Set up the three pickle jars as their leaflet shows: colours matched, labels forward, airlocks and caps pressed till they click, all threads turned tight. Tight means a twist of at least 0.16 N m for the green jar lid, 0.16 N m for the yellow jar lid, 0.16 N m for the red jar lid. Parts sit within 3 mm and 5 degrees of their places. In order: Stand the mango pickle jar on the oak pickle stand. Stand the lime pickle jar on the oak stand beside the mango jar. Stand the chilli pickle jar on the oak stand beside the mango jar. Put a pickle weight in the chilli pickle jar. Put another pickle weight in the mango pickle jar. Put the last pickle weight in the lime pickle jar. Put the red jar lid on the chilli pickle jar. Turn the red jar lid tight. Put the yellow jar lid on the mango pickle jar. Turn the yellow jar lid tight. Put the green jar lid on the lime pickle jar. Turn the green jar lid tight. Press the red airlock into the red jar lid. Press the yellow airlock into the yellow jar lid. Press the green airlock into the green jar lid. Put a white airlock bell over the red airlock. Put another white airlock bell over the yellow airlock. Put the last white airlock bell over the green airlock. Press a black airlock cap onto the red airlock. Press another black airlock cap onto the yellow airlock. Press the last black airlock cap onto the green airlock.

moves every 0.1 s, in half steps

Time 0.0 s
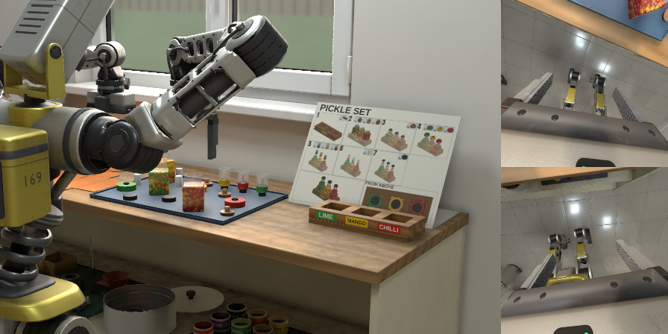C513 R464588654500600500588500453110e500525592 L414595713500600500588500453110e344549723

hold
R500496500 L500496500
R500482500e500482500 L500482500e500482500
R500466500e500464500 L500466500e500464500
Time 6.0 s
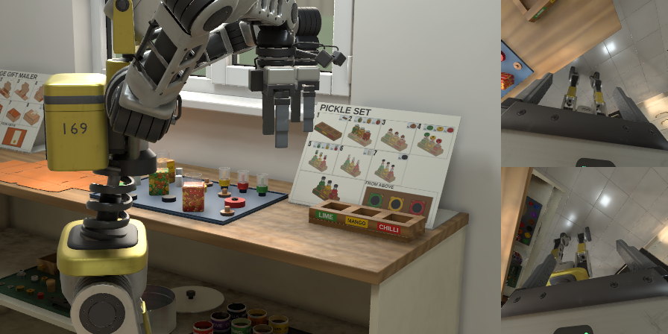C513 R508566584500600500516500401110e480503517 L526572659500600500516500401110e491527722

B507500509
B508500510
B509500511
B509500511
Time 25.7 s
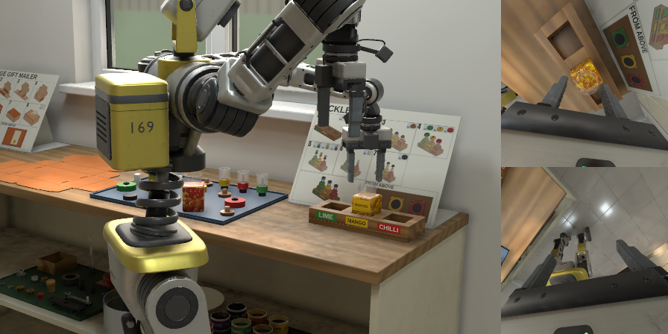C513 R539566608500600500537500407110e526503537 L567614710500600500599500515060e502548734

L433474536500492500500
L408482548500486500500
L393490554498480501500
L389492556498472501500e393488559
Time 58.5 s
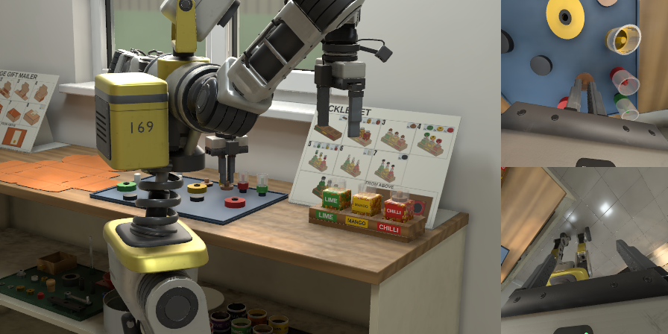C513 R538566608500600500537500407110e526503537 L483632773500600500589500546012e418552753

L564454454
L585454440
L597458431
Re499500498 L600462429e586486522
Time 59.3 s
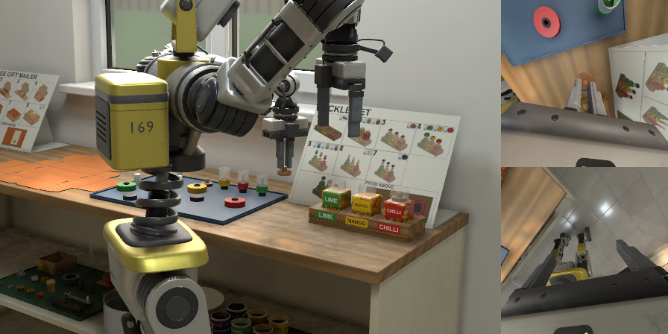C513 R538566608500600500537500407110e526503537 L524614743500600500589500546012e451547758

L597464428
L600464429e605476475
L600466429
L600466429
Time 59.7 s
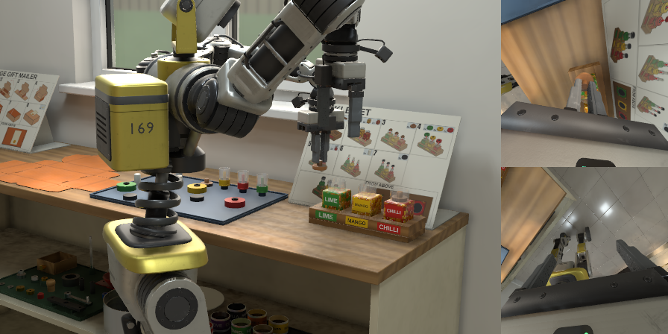C513 R538566608500600500537500407110e525503537 L545607727499600500589500547012e475543753

L602468428
L600474429
L591490434
L575506446
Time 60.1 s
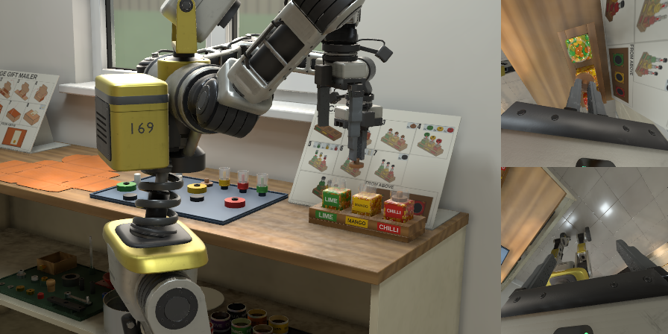C513 R539566608500600500537500407110e525503537 L566603712499600500589501546012e496541739

L547518466
L523524484
L508518498
hold
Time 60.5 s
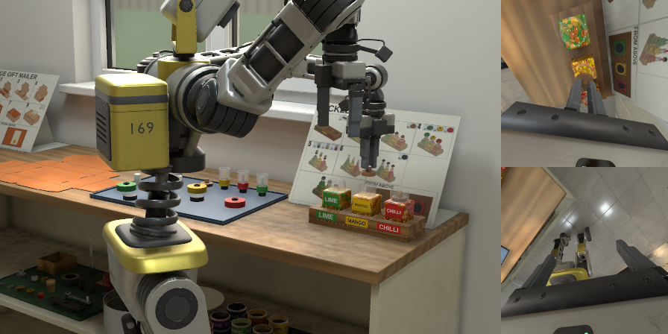C513 R538566608500600500537500407110e525503537 L570606709500600500589500546012e503544733

hold
hold
L498514501
L498528501
L498540501
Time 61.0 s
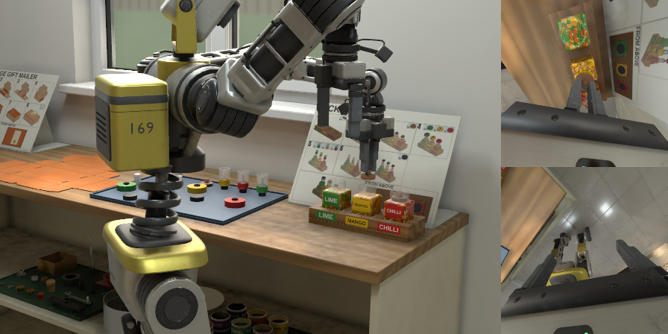C513 R538566608500600500537500407110e525503537 L570610709500600500589500546012e503545733

L501540502
L500532500
L500520500
L500510500
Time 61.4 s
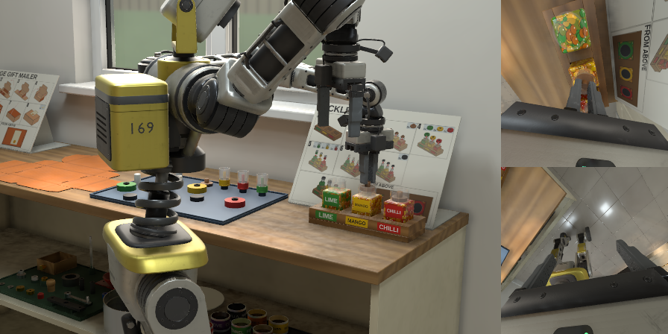C513 R538566608500600500537500407110e525503537 L570616709500600500589500546012e503549733

hold
hold
hold
L500500500500500500513
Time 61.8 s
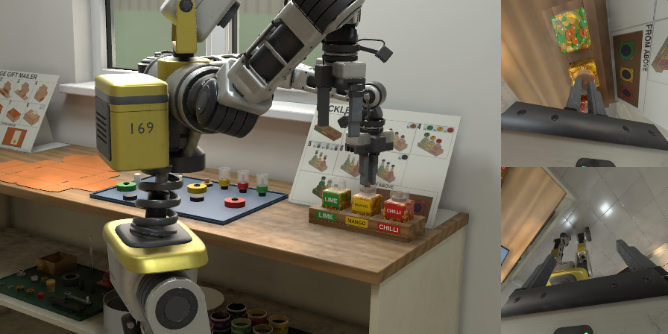C513 R538566608500600500537500407110e525503537 L570617709500600500589500546015e503549733

hold
hold
hold
L500496500
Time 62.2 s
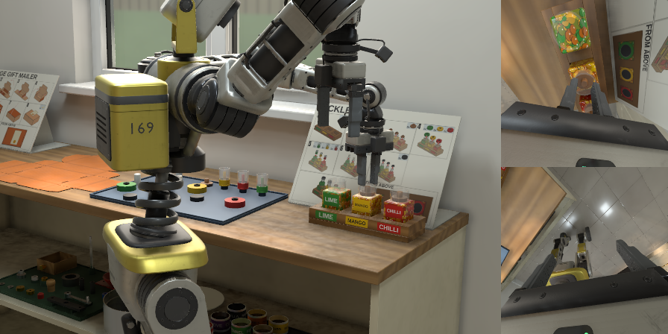C513 R538566608500600500537500407110e525503537 L570617709500600500589500546025e503549733

L500488500
L491480508
L475474521
L455478542500498500503
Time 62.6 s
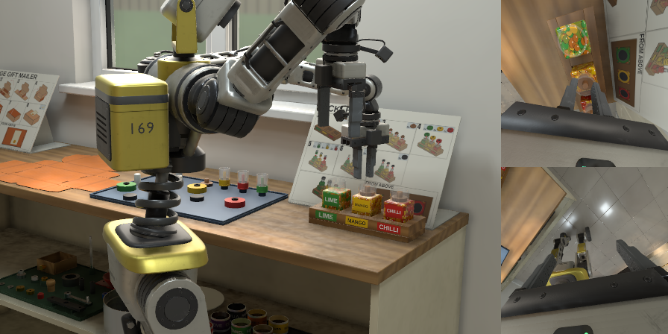C513 R539566608500600500537500407110e525503537 L567612712500600500589500546027e501547735

L430486563500496500500e432484559
L413498577500494500500e413488566
L407504583500492500500e404496562
L405508584498488501500e401500552
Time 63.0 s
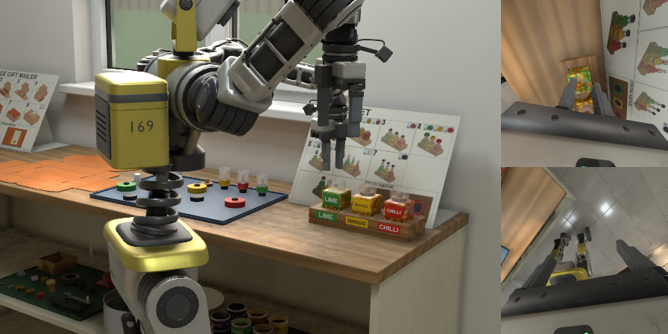C513 R538566608500600500537500407110e526502537 L548612729501600500586499551028e483545749

L405508584498486501500
L405510584501486502500
L404508587501486502500
L406508586500486500500
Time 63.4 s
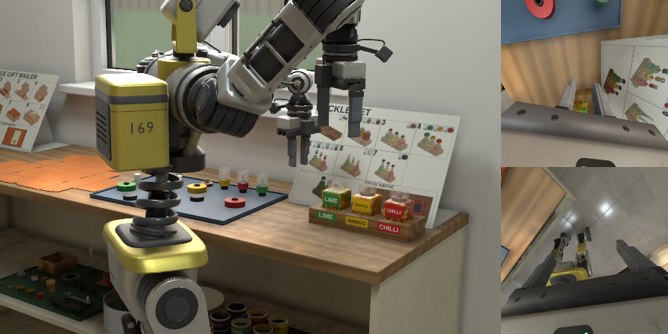C513 R538566608500600500537500407110e525503537 L527614749500600500580500560028e460546757

L405510584500486500500
L405510584501484502500
L405508584501484502500
L407508583500486500500
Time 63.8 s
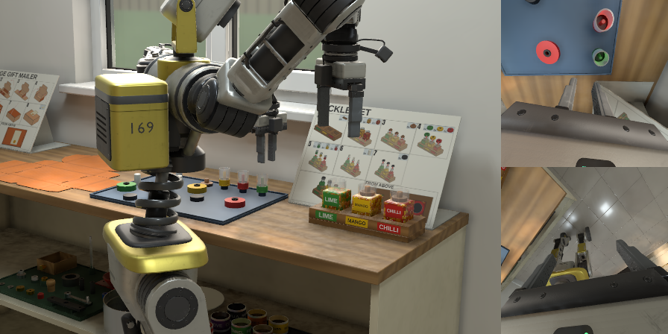C513 R538566608500600500537500407110e525503537 L507616767501600500572500569028e438549758

L405510584500486500500
L406510586501486502500
L406510586501486502500
L406512586500488500500
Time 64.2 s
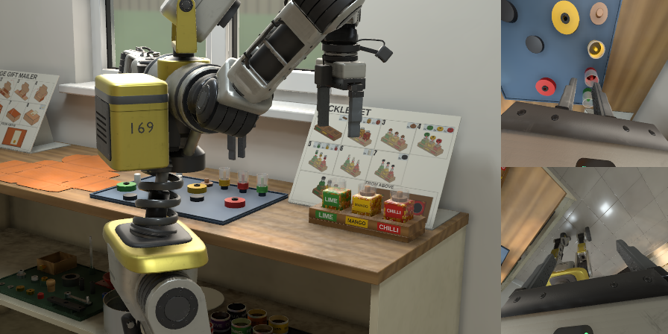C513 R538566608500600500537500407110e525503537 L486618786500600500565500576028e424551755

L405516584500490500500
L413524577500492500500
L426536568
L447540549501498502500
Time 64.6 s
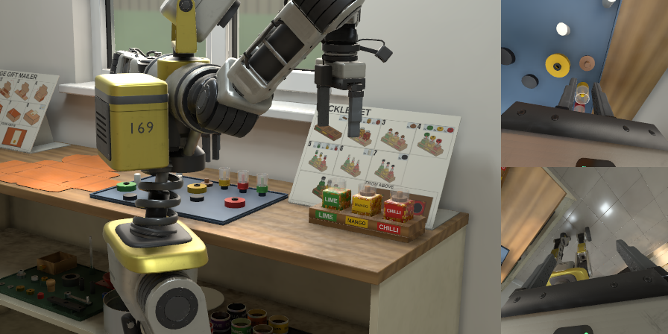C513 R538566608500600500537500407110e525503537 L469624802500600500561500579028e419552753

L471536526
L489524509
L497510502
L500502500
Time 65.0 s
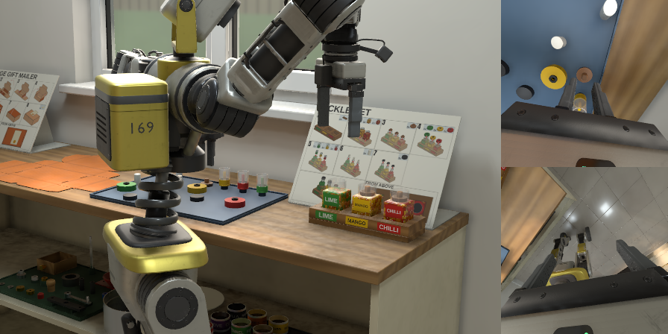C513 R538566608500600500537500407110e525503537 L466629804500600500561500579028e420552754

hold
hold
L502510499
L502520499
L500534500
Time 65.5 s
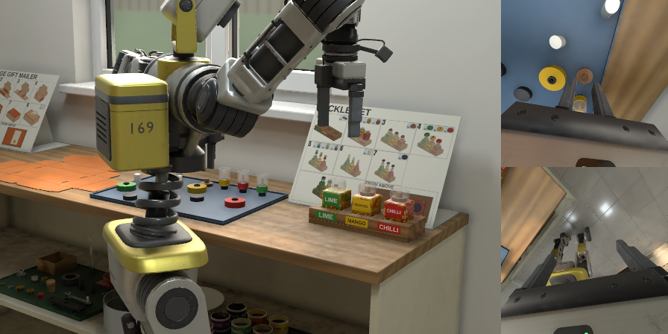C513 R538566608500600500537500407110e525503537 L467632804500600500561500579028e421552754

L500542500
L502536499
L500524500
L500512500
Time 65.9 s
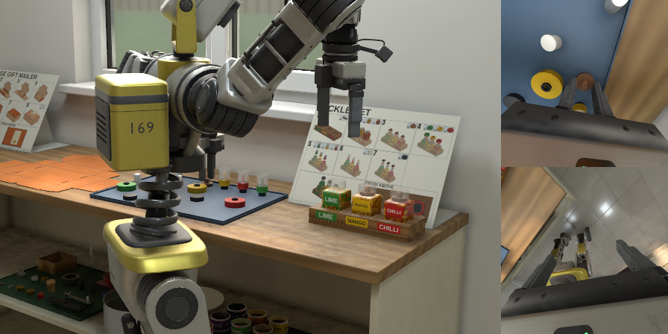C513 R538566608500600500537500407110e525503537 L467639804500600500561500579028e424553755

L500504500
hold
L500500500500500500481
hold
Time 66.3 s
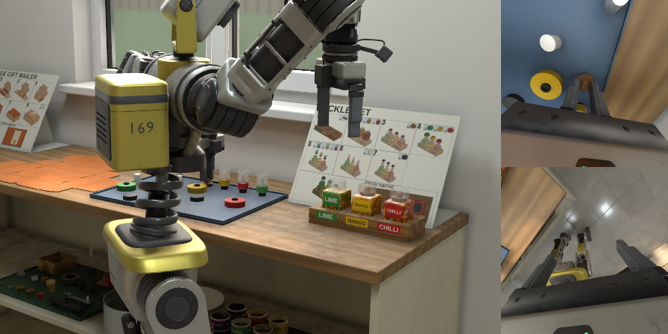C513 R538566608500600500537500407110e525503537 L467639804500600500561500579013e424553755

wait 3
L500500500500500500496
L500500500500500500504
hold
hold
L500484500
L500464500
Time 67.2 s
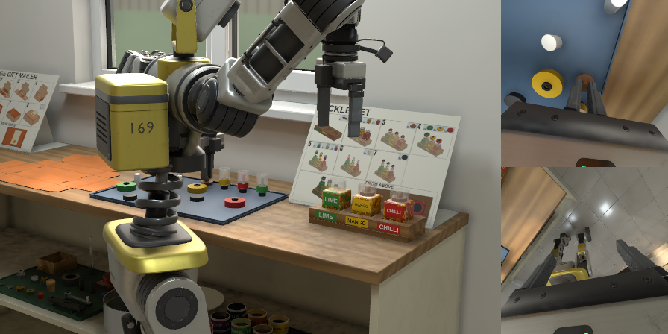C513 R538566608500600500537500407110e525503537 L467636804500600500561500579013e423553755

L502438499
L506420494
L526418476
L548430454
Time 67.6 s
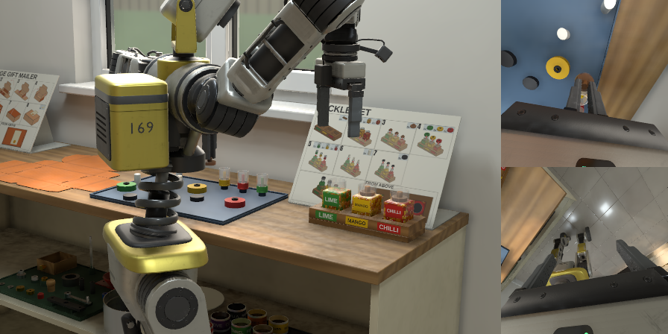C513 R538566608500600500537500407110e525503537 L470620801500600500561500579013e418551753

L571450434
L586470421
L594482414
L593486413
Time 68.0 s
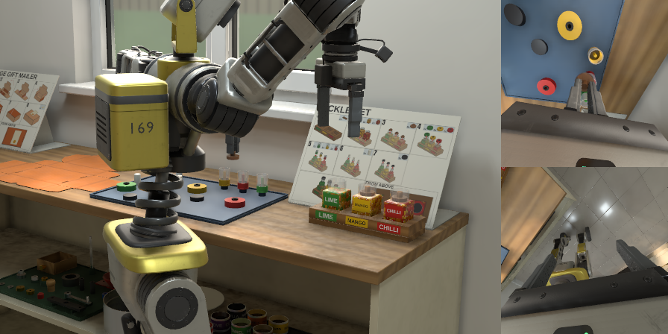C513 R538566608500600500537500407110e525503537 L489614783500600501561500579013e422551754

L593486413
L593486413
Re500500500 L593484413e569490516
L593484413
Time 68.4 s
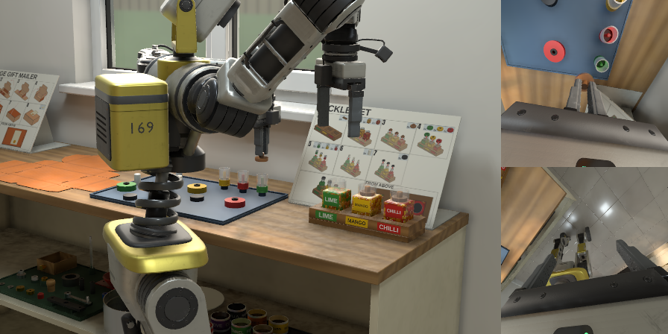C513 R538566608500600500537500407110e525503537 L509610764500600500561500579013e435550758

L594484414
L591488414
L592486415
L594484414e603484487
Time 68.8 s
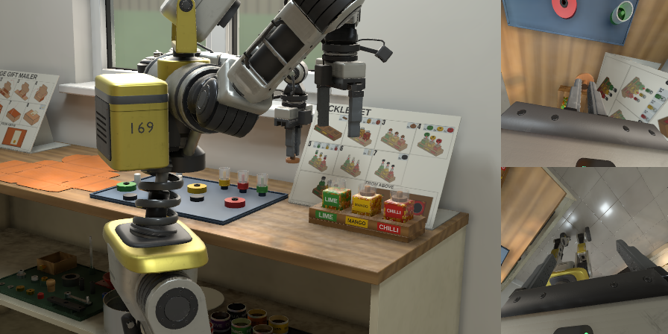C513 R538566608500600500537500407110e525503537 L529607744499600500561500579013e455548758

L593484413
L591484414
L583492420
L574500432
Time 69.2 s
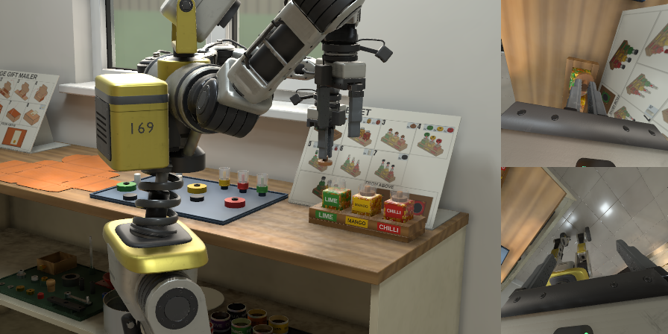C513 R538566608500600500537500407110e525503537 L548605726499600500561500579013e478546752

L550508455
L527512475
L510510490
hold
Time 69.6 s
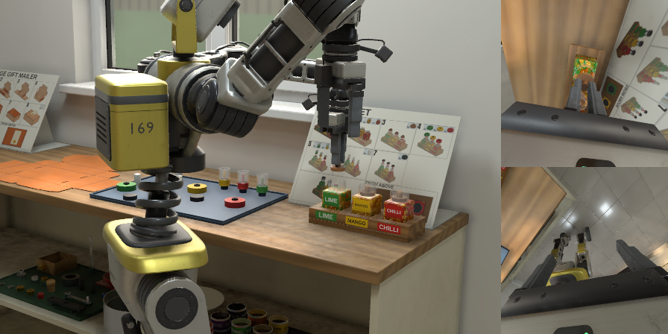C513 R538566608500600500537500407110e525503537 L553607721500600500561500579013e486547747

hold
hold
L498514501
L498528501
L501538502
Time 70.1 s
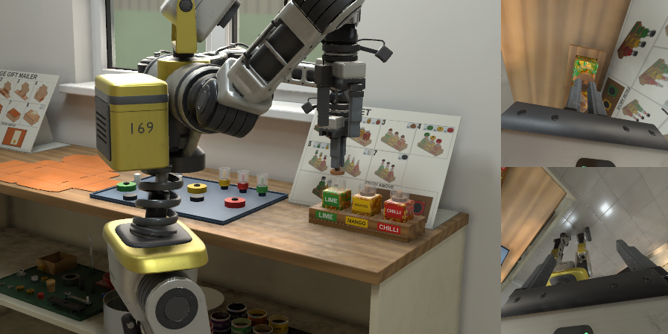C513 R538566608500600500537500407110e525503537 L553610721500600500561500579013e486548747

L501540502
L500532500
L500520500
hold
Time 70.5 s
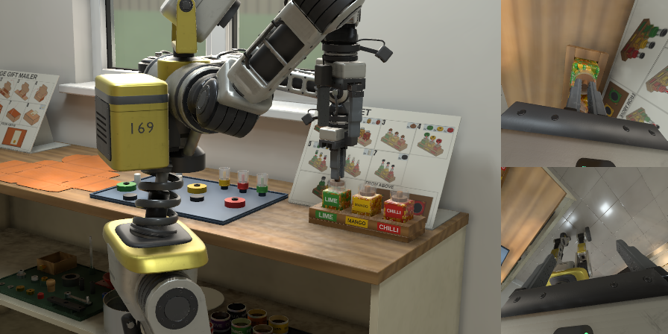C513 R538566608500600500537500407110e525503537 L553617721500600500561500579013e487551747

hold
hold
hold
L500500500500500500513
hold
